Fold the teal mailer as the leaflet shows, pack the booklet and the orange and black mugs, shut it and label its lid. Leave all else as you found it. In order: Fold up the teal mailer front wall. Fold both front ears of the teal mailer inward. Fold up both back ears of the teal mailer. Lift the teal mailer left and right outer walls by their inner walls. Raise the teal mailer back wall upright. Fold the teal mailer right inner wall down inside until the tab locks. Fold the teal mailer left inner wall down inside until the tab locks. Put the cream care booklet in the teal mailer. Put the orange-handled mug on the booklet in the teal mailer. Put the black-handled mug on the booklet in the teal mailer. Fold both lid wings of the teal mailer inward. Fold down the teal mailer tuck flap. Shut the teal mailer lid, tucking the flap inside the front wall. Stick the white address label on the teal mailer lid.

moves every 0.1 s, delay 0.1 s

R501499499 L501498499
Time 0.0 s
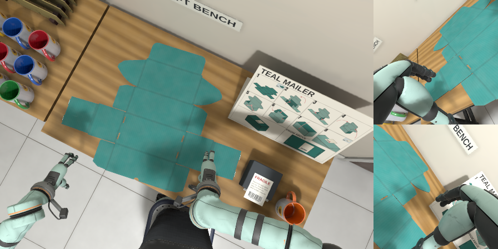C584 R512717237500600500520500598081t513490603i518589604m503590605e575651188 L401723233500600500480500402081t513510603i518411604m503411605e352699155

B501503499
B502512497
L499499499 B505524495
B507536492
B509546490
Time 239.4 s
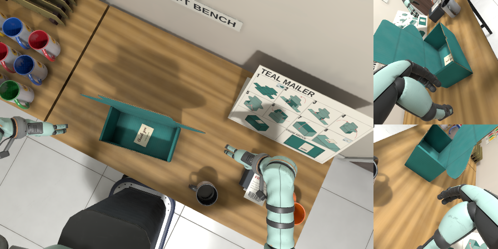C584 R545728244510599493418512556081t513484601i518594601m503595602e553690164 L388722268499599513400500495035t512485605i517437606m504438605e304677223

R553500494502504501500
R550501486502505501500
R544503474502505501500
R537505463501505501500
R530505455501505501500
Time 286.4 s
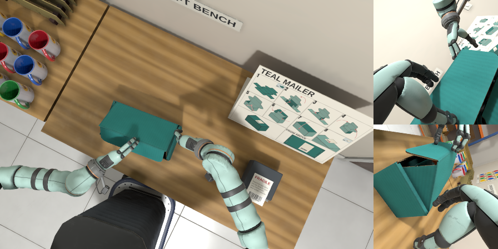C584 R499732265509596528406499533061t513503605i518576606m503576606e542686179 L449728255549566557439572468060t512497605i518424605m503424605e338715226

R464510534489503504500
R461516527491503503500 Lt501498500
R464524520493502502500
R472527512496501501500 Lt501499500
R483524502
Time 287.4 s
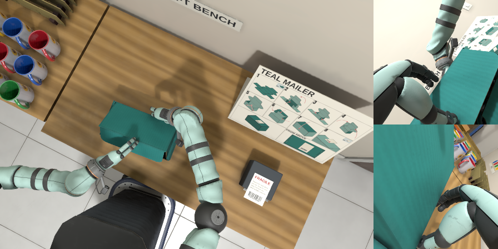C584 R475747282502600505408500538061t513503605i517576606m503576606e514692204 L448728255549566557439573468061t513498604i518424605m503424605e338715226

Rt500503500m501499500
R500499498t500508500i501496500m501497499
Rt500513500i501493500m500496499 L501499500498500501500
Rt500509500 L501499501493500502500
Rt500503500i501496500m500499500 L502499503491500503500
Rt500497500i501499500m500501500 L502500503490500504500
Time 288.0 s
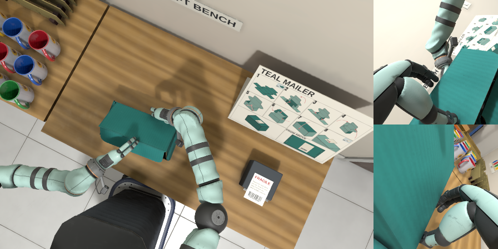C584 R475748282502600505408500538047t513513605i517572606m503573605e514692204 L448728255547570554438570465061t513497604i518424605m503424605e339714227

Rt500490500i501504500m500503501 L502499503493500503500
Ri501505500 L502499503498500501500t500498501
Ri501505500 L501499502
Ri502504500m500501500
R500498499500500500500 L500499499500500500500
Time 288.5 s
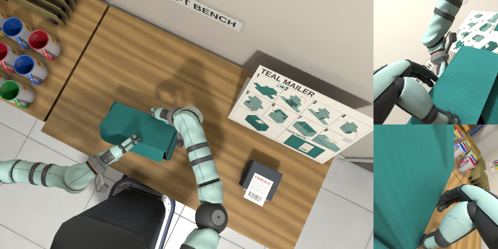C584 R476748282502600505408500538058t513505605i517575606m503575606e514692204 L449729257544576547435563458062t514499605i518424605m503424605e340711231

Lt499496500
hold
Ri501501499 Lt499496500
Lt499496500
Ri501500499
L501499501503500499500
L502499503507500497500
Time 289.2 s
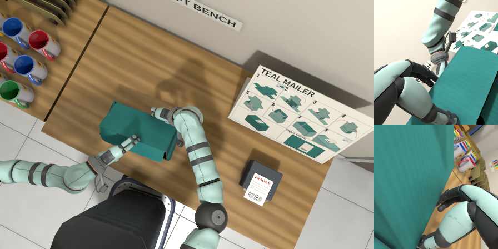C584 R476748282502600504408500539060t513503605i518576605m503576606e514692204 L449729257544577546435563458062t513498605i518424605m503424605e340711231

L503500504508500496500t499496500
L502500503508500497500
L501501502507500498500
Ri501501501 L501501502505501498500t500496500
L501500501
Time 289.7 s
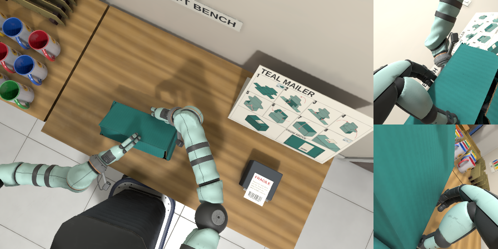C584 R476748282502600504408500539060t513503605i518576605m503576606e514692204 L450729259547569555438570466061t512497605i518424605m503424605e340714228

hold
hold
L501502499505500498500
L500505499510500496500
Ri501500500 L499508497512500495500
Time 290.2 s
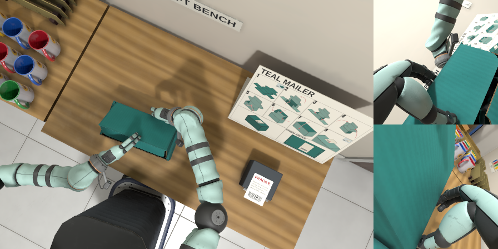C584 R476748282502600504408500539060t513503605i518576606m503576606e514691204 L450730259549565558439573469060t512496604i518424605m503424605e340716226

L499510495510500496500t500498500e500513485
L499508494503500499500
Ri501499500 L499503494494500502500
L499499495488500504500t501500500i500502500
L499498496485500506500
